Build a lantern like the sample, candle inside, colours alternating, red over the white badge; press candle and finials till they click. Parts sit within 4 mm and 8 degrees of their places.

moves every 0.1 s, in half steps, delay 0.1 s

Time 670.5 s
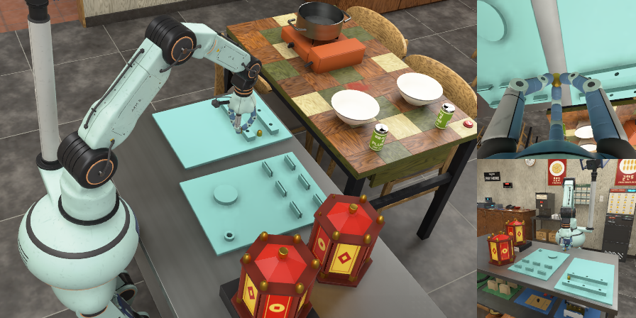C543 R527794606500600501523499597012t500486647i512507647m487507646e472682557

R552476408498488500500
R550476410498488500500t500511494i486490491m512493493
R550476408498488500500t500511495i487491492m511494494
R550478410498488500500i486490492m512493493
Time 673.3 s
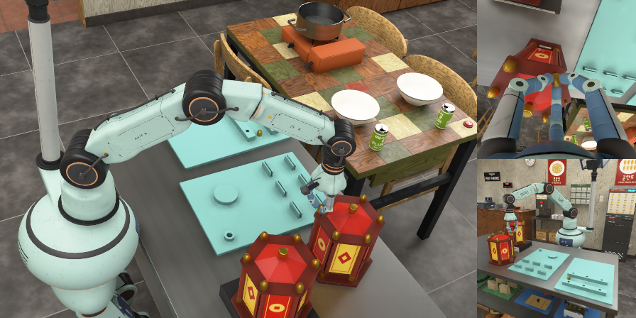C543 R580777508500600500486500599012t500486646i512507647m488507646e496692513

R500518500
R500518500
R500520500
R500518500
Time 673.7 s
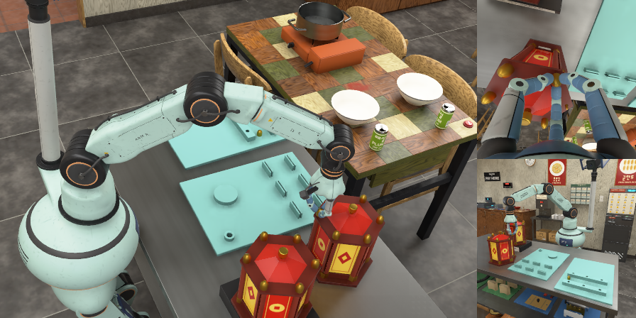C543 R580781508500600500486500599012t500486646i512507647m488507646e497693513

R500520500t500520489i477485484m522488486
R500520500t500522487i475483481m524486483
Rt500524485i471483477m527485479
Rt500525485i469482476m529484478
hold
Rt500524485i470482476
R500512500
R500504500
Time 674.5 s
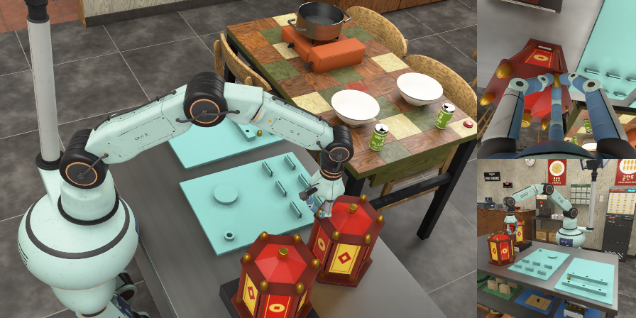C543 R580781508500600500486500599011t500487646i511507646m488507645e497693513

R500498500
R500494500
R500492500t500522487i472483479m526485481
Rt500517491i478486485m521488487
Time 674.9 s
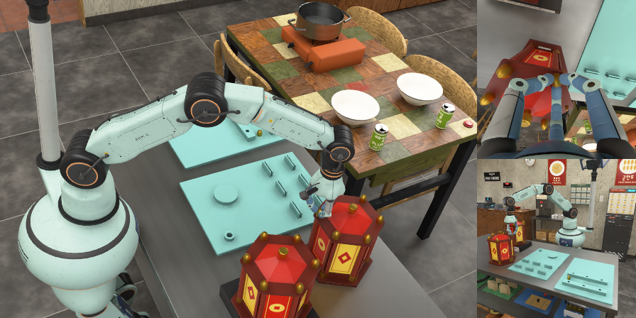C543 R580781508499600500486500599011t500487646i511507646m488507645e497693513

Rt500520489i475485482m523487484
Rt500522487i472483479m526485481
Rt500518490i477486484m522488485
R500502500t500506497i492495496m508496496
R500504500t500499500i501501500m499501500
